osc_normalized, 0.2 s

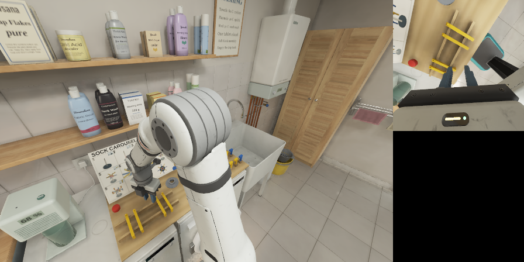R 433 154 1079, 0 -1 -100, -67 -74 0, 29. Base. Camera 6 115 1658, 78 -34 -52, -40 -92 0

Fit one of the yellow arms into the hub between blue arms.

[-0.075, 0.278, -0.160, 0.005, 0.007, 0.522, 0.48, 0.000, 0.000, 0.000]
